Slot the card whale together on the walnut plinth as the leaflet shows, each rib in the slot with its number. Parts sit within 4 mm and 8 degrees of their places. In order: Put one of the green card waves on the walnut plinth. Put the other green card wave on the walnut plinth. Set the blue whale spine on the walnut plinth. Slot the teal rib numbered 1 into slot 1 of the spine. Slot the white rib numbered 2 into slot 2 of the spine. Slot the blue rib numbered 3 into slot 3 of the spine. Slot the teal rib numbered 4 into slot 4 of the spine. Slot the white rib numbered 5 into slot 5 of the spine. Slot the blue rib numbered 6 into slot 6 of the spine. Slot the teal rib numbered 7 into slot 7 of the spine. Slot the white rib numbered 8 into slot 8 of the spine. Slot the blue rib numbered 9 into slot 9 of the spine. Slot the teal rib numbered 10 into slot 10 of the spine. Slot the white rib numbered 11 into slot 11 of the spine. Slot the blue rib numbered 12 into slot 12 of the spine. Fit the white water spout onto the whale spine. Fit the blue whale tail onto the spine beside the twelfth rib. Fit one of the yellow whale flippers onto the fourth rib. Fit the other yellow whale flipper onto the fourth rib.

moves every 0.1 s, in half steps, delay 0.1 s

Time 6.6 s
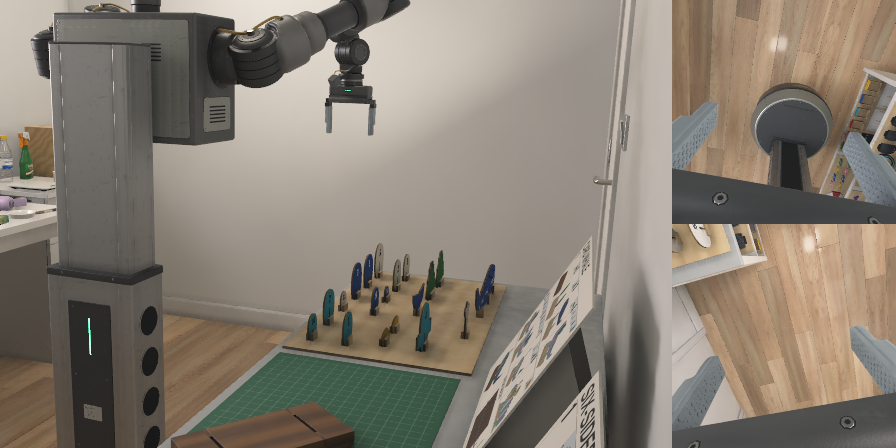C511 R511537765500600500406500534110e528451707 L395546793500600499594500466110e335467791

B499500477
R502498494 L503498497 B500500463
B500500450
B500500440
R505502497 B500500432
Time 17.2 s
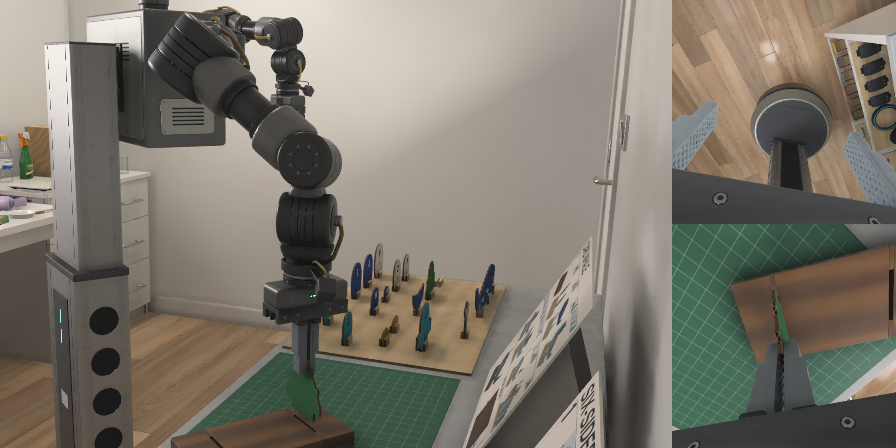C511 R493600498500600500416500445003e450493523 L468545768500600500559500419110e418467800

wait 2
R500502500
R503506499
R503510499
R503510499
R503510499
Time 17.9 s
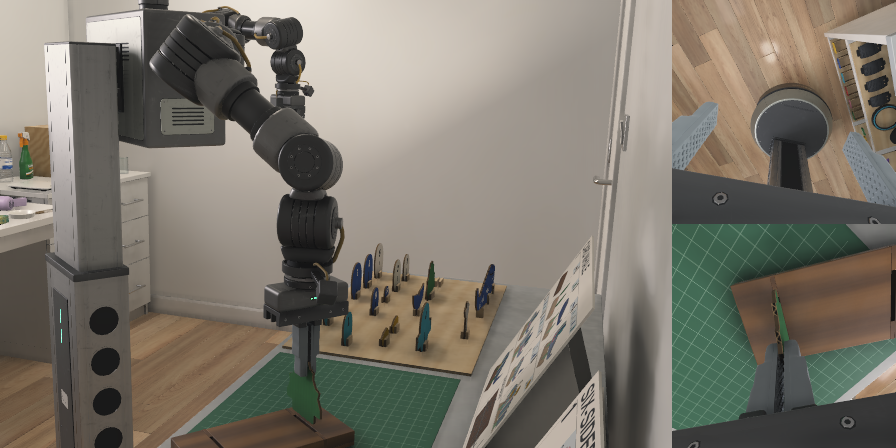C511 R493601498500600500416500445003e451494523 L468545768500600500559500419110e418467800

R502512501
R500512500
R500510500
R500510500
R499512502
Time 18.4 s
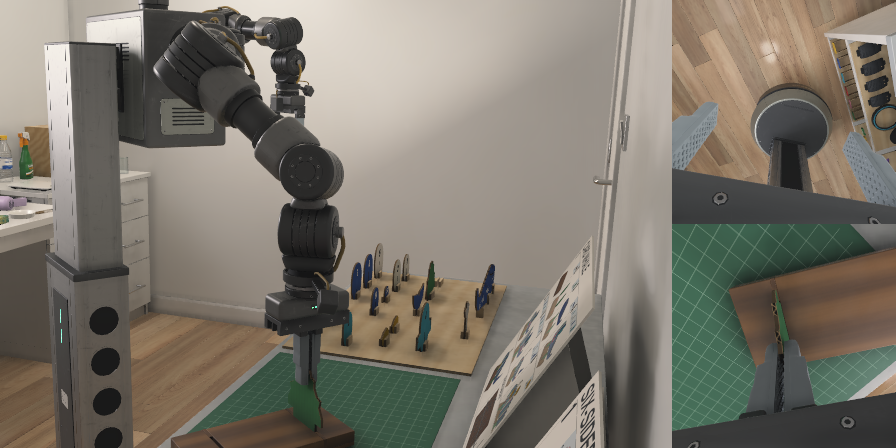C511 R494604498500600500416500445003e452496524 L468545768500600500559500419110e418467800

R499512502
R499512502
hold
R500502500
hold
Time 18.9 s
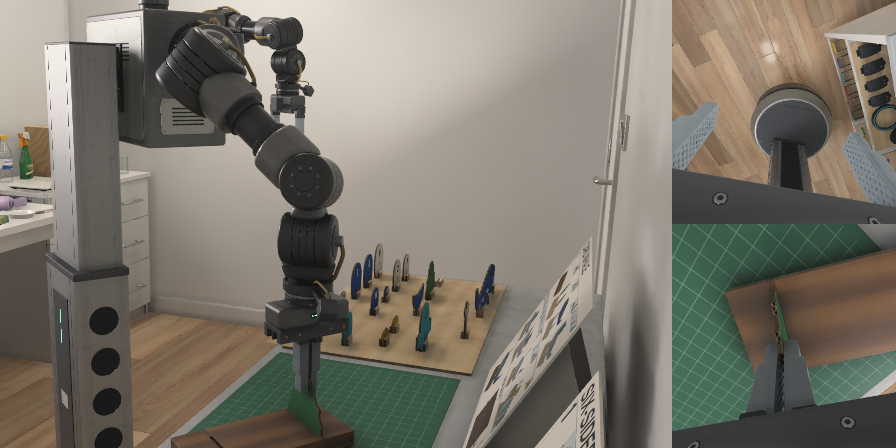C511 R494607498500600500416500445003e453498524 L468545768500600500559500419110e418467800

hold
R500500500500498500517
hold
R500500500500500500500
hold
hold
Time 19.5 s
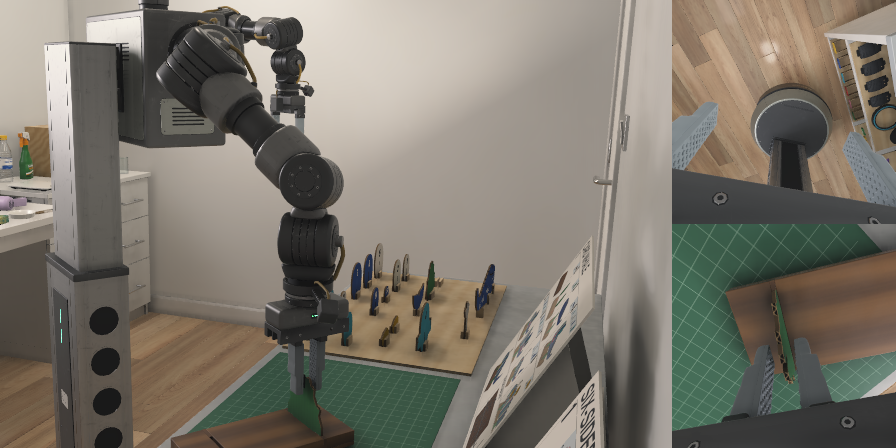C511 R494607498500600500417500445020e453497524 L468545768500600500559500419110e418467800

hold
hold
R500482500
R499464502
R501444509500502500500
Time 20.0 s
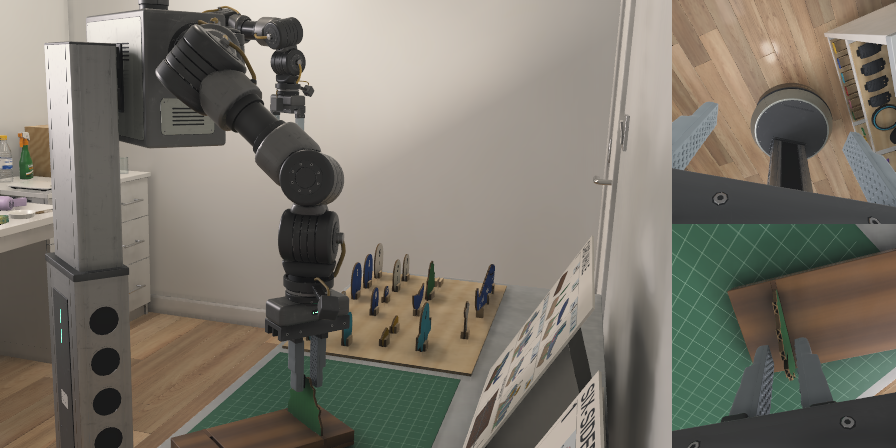C511 R494603498500600500417500445020e452495523 L468545768500600500559500419110e418467800

R505436523500504500504
R520452555500508500500e484474499
R533478586500512500500e494496498
R540496604502516501500e508510501
R542500609502516501500e521516501
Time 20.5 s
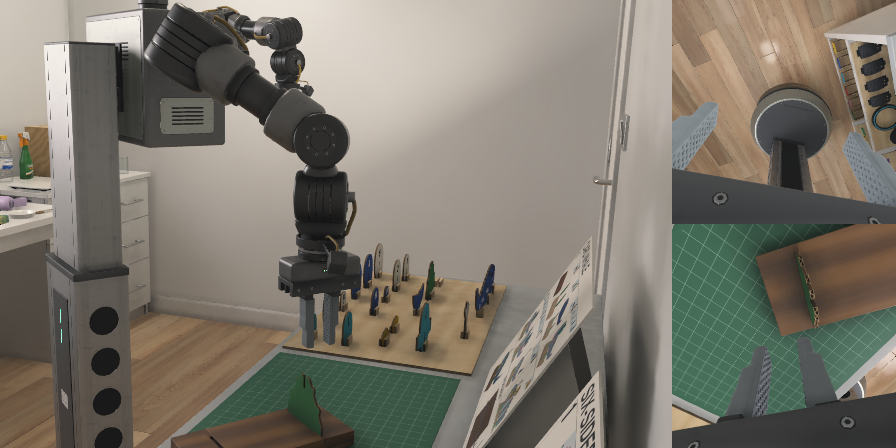C511 R500594514500600500412500452024e450490523 L468545768500600500559500419110e418466800

R542502609500516500500
R540500608500516500500
R539500605502516501500
R539500605502516501500e558520510
R541500606500516500500
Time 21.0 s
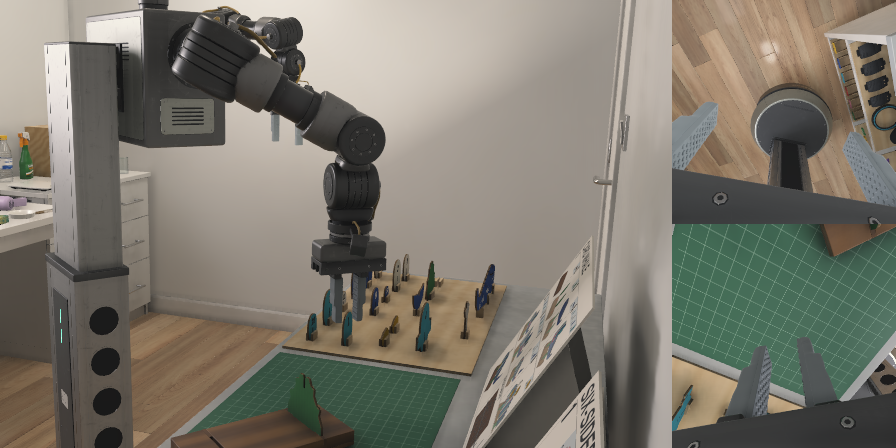C511 R510594543500600500406500466024e461494525 L468545768500600500559500419110e418466800

R542500609500516500500
R540502608502516501500
R539500605502516501500e591504532
R539500605500516500500e596502540
R539500605500516500500e601498550
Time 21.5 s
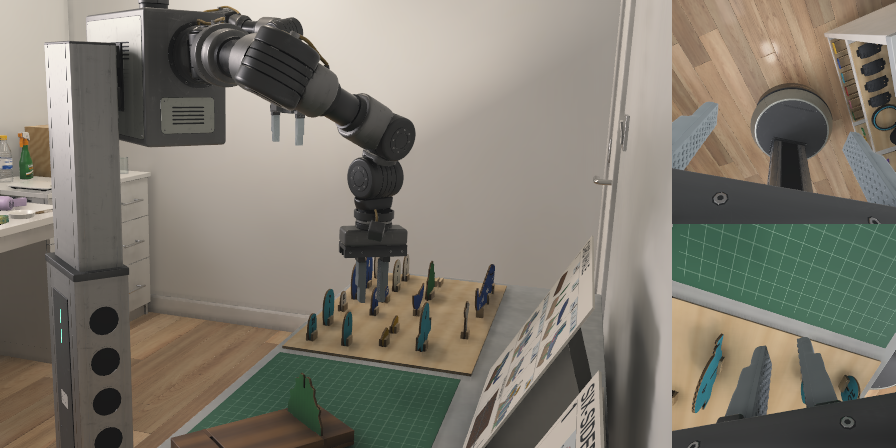C511 R521594571500600499402500480024e485495532 L468545768500600500559500419110e418467800

R541498606500516500500e605488560
R541500606500516500500
R540500608502516501500
R538500607502516501500
R540500608502516501500
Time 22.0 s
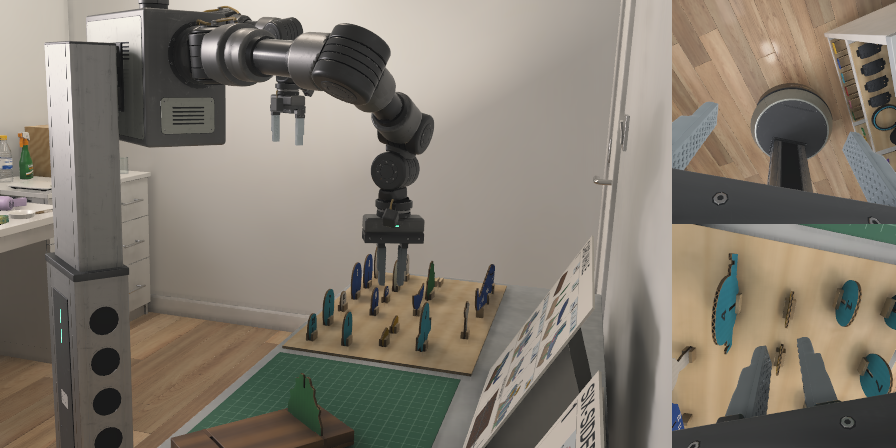C511 R532594599500600500400500495024e512492552 L468545768500600500559500419110e418466800

R539500605500516500500
R539500605500516500500
R540500608500516500500
R541500606501516498500
R539498605501516498500
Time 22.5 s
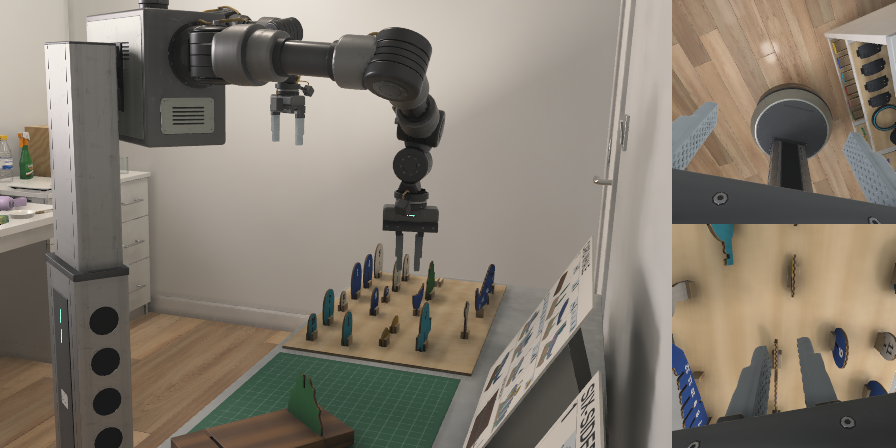C511 R543595627500600500400500510024e530493578 L468545768500600500559500419110e418466800

R539498605500516500500
R539500605500516500500
R541500606500516500500
R541500606501516498500
R538500603501514498500e512502605
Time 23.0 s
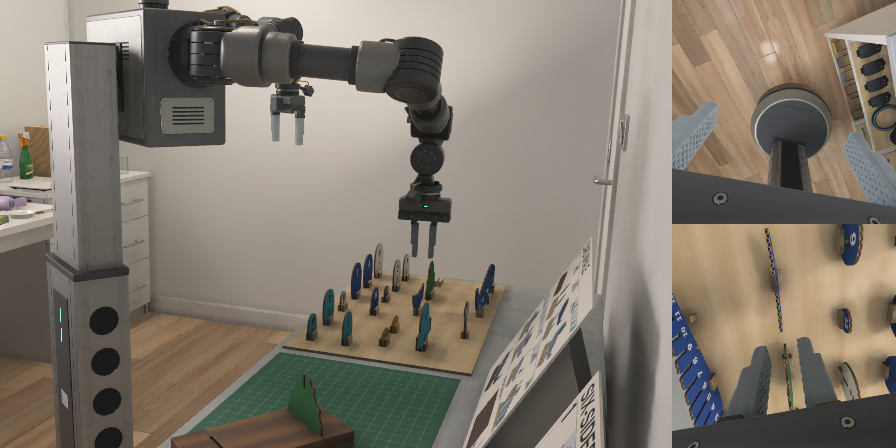C511 R553595655500600499403500525024e538495605 L468545768500600500559500419110e418466800

R535502598503514499500
R526512568501510498500
R513524532500504500500
R506518508
hold
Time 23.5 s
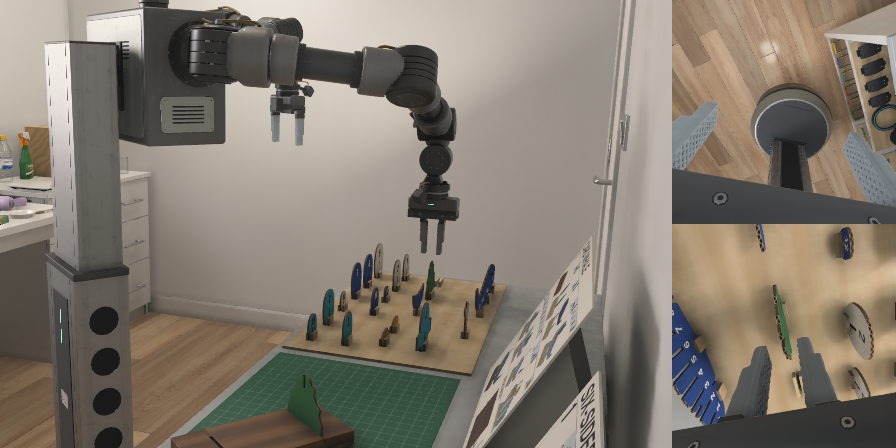C511 R559598670500600500405500531024e538498622 L468545768500600500559500419110e418466800

hold
R498500499
hold
hold
R500510500
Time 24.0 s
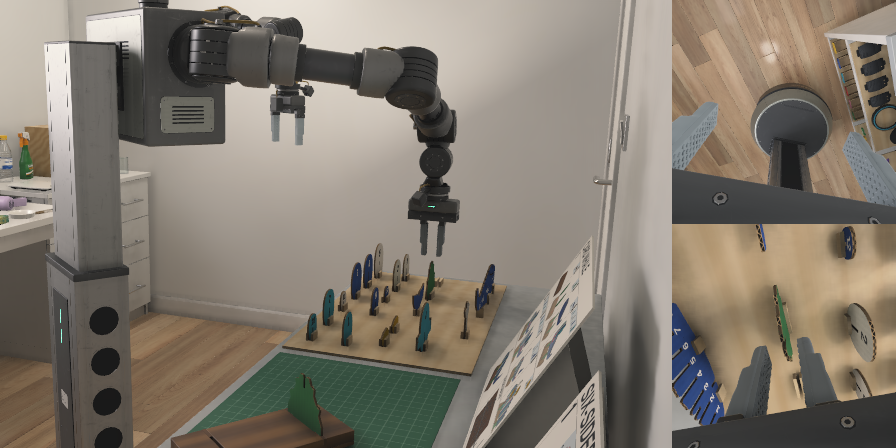C511 R559598670500600500405500531024e538498622 L468545768500600500559500419110e418466800

R500520500500502500500
R500530500
R500536500
R498534499
R500526500
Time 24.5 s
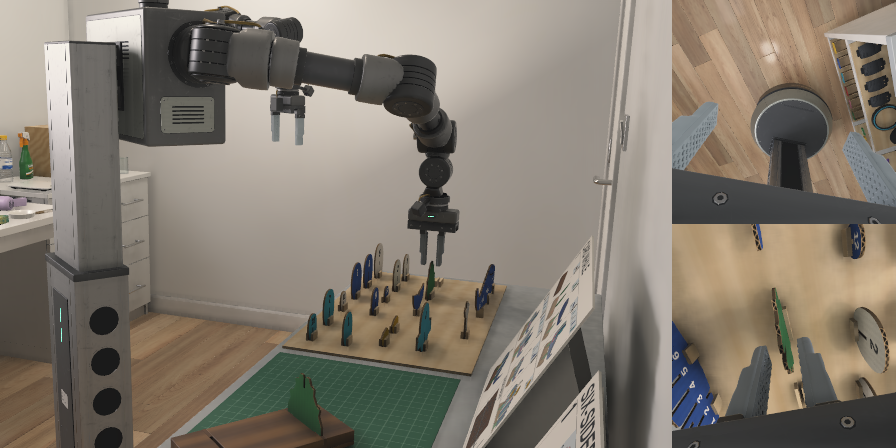C511 R559606670500600500405500532024e537503624 L468545768500600500559500419110e418466800

R500514500
hold
hold
R498500499500500500476
hold
R500500500
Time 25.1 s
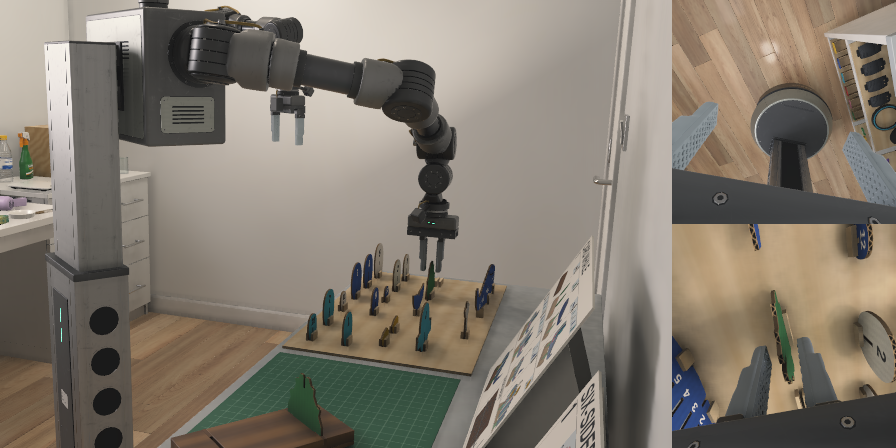C511 R559608670500600500405500532024e537504624 L468545768500600500559500419110e418466800

hold
hold
hold
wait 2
R500482500
R498462499
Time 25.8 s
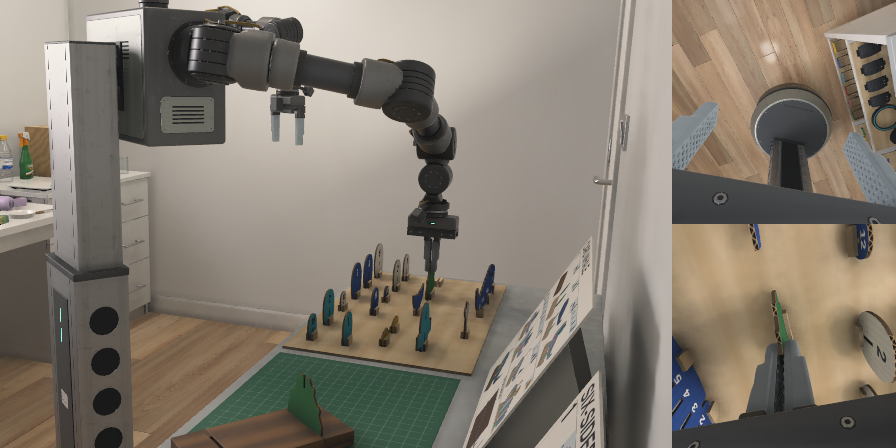C511 R559608670500600500405500532003e537504624 L468545768500600500559500419110e418466800

R494434492500498500500
R488420477500496500500e507444458
R476426450500494500500e503444432
R462444422499490502500
R453470405499488502500
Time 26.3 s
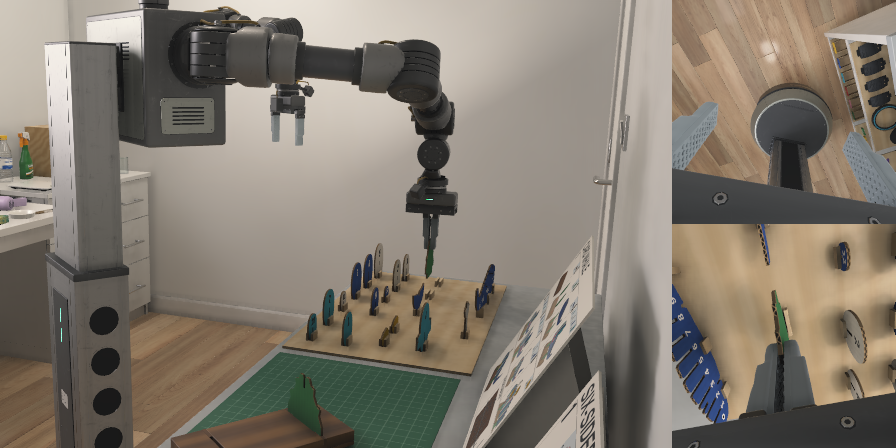C511 R555591663501600500404501529003e538492609 L468545768500600500559500419110e418467800

R451492398499486502500
R450502395500486500500
R450502397500486500500e471496396
R449500399499486502500e463498400
R448500397499486502500e457498400
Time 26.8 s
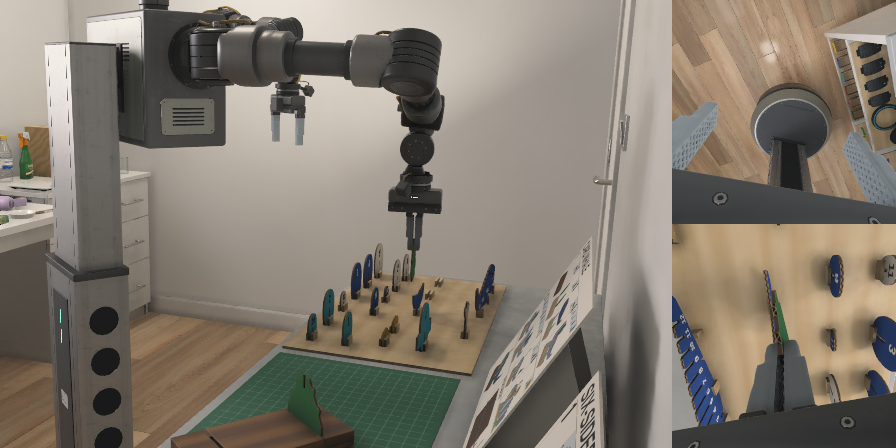C511 R542589636501600500401501516003e531491581 L468545768500600500559500419110e418467800

R450502397499486502500
R450502397500486500500
R450502397500486500500
R449502399500486500500
R449502399499486502500
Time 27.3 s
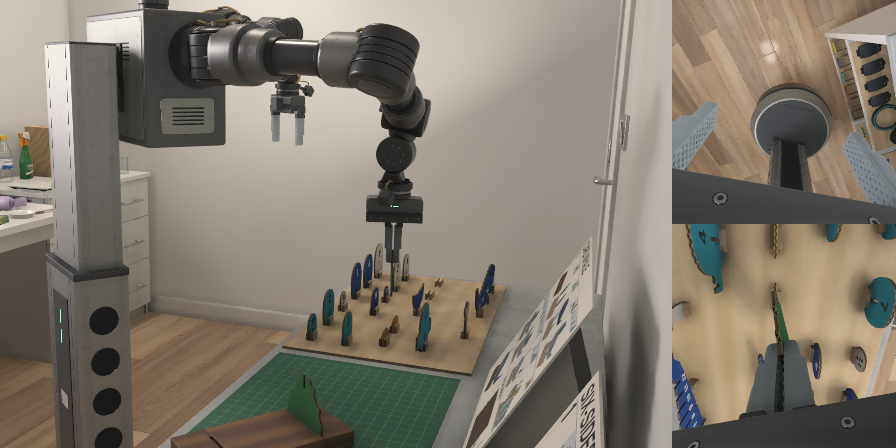C511 R529589609500600501400500503003e514492554 L468545768500600500559500419110e418467800

R450500397497486501500
R450500397498486499500
R451502400500488500500e386512423
R449502399500488500500e385504433
R449502399500486500500e386492444
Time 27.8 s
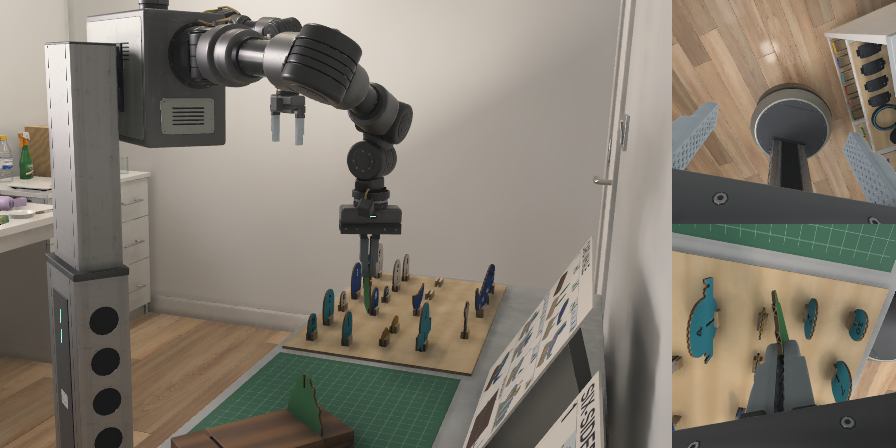C511 R516589582500600500400500491003e486494533 L468545768500600500559500419110e418467800

R450500397498486499500
R453500400500486500500
R450500397500486500500
R450502397500486500500e393490480
R451502400498486499500e402490485
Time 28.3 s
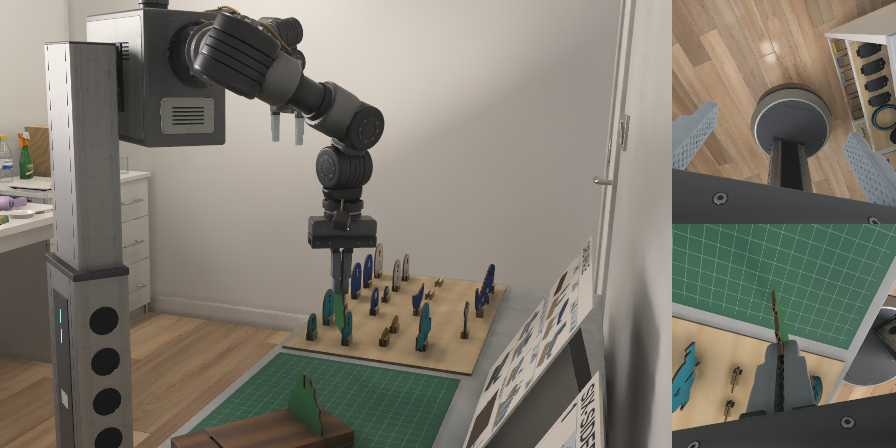C511 R503589555500600500402500478003e457490524 L468545768500600500559500419110e418467800

R450500397498486499500e414486493
R450500397500486500500e423486498
R450502397500486500500
R451500400498486499500
R450500397498486499500
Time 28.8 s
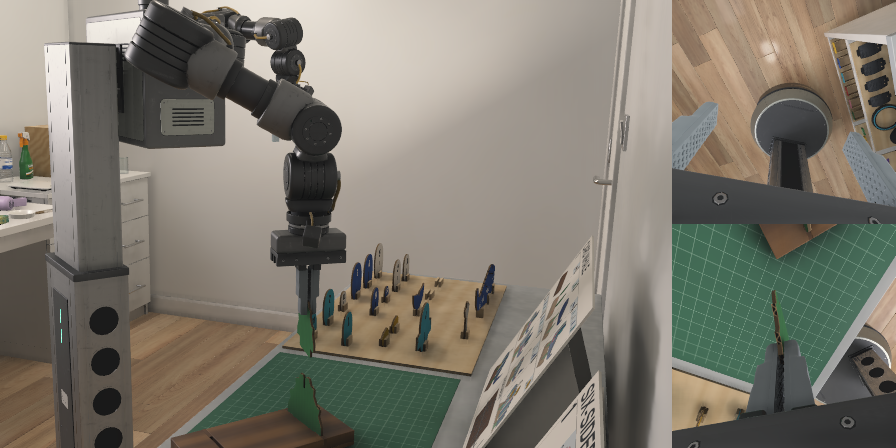C511 R490590528500600500406500466003e438486523 L468545768500600500559500419110e418467800

R451502400500486500500e465492503
R450502397500486500500
R451500400498486499500
R451500398498486499500
R451500400500486500500
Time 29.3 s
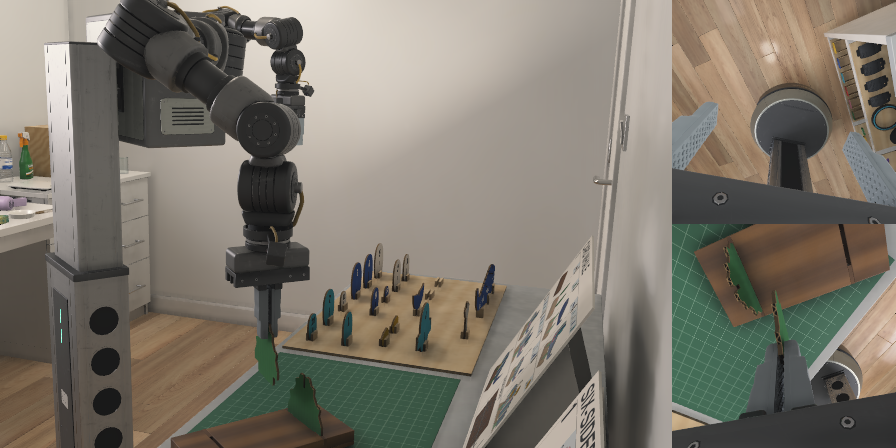C511 R476590501500600500411500454003e432484524 L468545768500600500559500419110e418467800

R450504402500486500500
R460524417498488499500e516534497
R471544440498492499500e520552498
R487552468e520556498
R497544491e515538499
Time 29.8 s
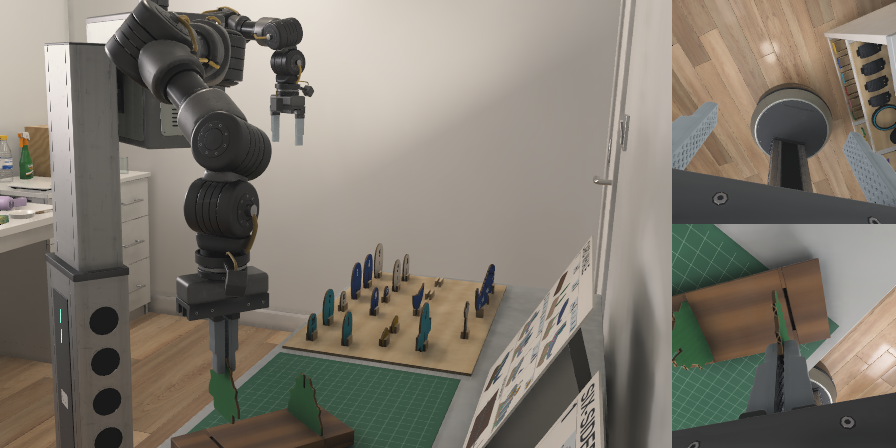C511 R466596480501600501416501445003e437493523 L468545768500600500559500419110e418466800

R501528503e506522502
hold
R499500502
hold
hold
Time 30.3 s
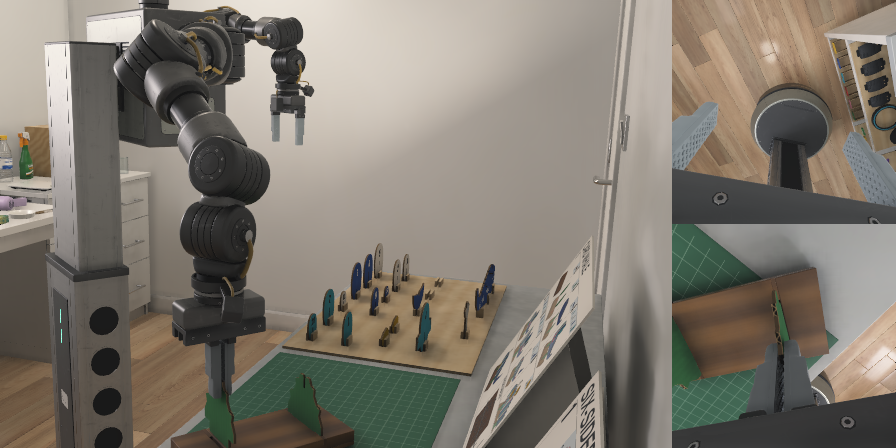C511 R466601480500600500416500445003e438495523 L468545768500600500559500419110e418466800

R502506501
R502510501
R500510500
R500510500
R500510500
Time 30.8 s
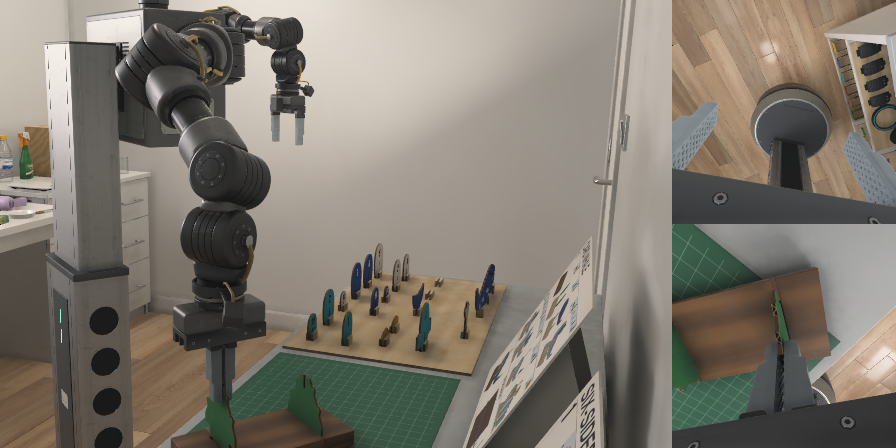C511 R466603480500600500416501445003e439497523 L468545768500600500559500419110e418466800

R499512502
R499512502
R500512500
R500510500
R498508499
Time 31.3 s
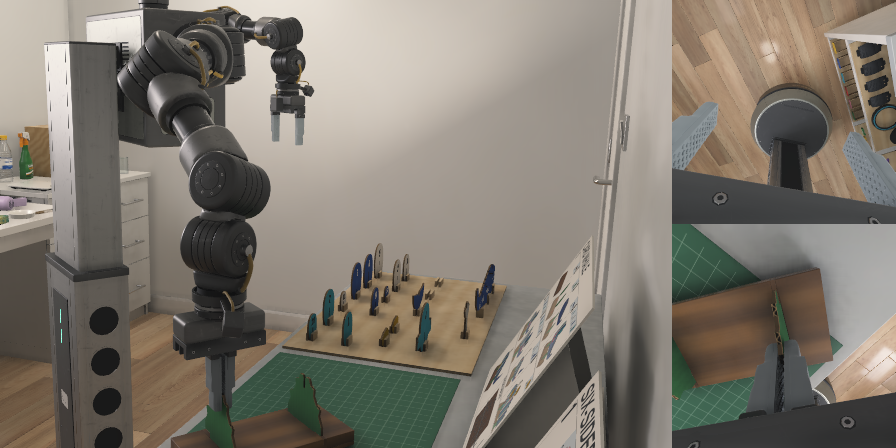C511 R466606480500600500416501445003e440500524 L468545768500600500559500419110e418466800

hold
hold
R500500500
hold
R500500500499500502517
hold
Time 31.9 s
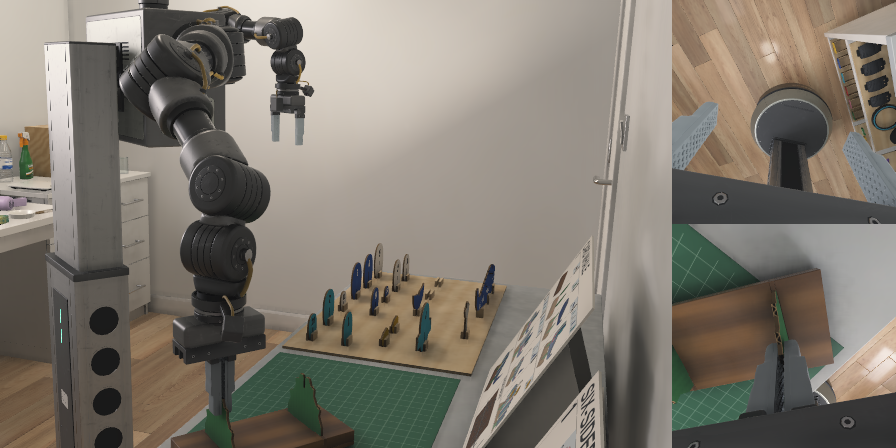C511 R466607480500600500416500445003e440500524 L468545768500600500559500419110e418466800

hold
hold
hold
hold
hold
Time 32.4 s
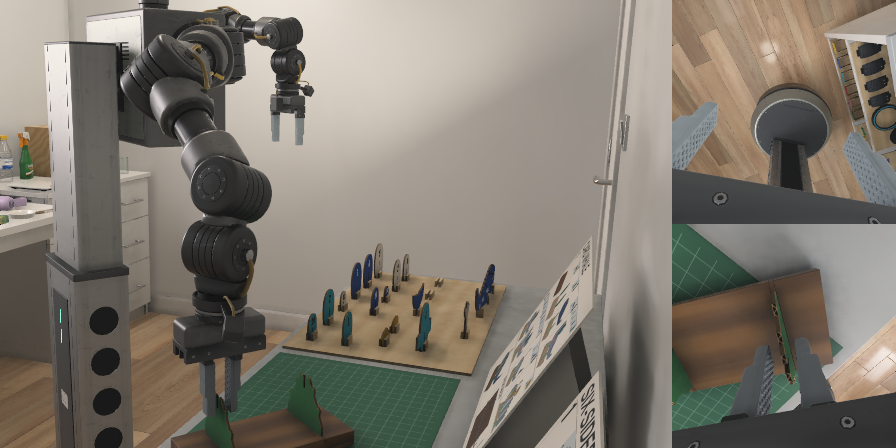C511 R466607480500600500416500445020e440500524 L468545768500600500559500419110e418466800

hold
hold
R500482500
R501462503
R503444509
